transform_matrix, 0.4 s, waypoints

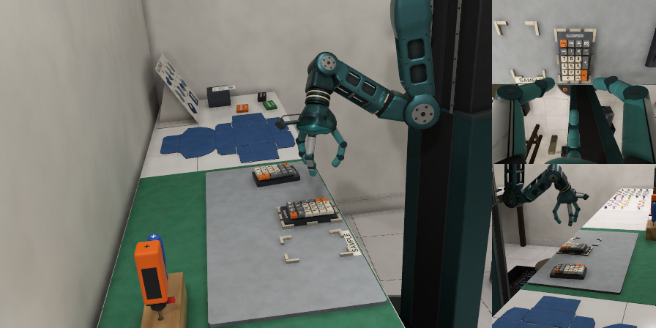R 283 -41 159, 0 0 -100, -75 -66 0, 70, tips 0 -43 151, 37 22 151, -37 21 151. Base. Camera 869 943 663, -34 -86 -39, -91 40 -9
matrix: 0.661 -0.750 -0.001 0.283 -0.750 -0.661 0.001 -0.041 -0.001 0.000 -1.000 0.159; gripper: 0.070; thumb: 0.000 -0.043 0.151; index: 0.037 0.022 0.151; middle: -0.037 0.021 0.151
base: 0.000 0.000 0.000

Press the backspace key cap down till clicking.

done
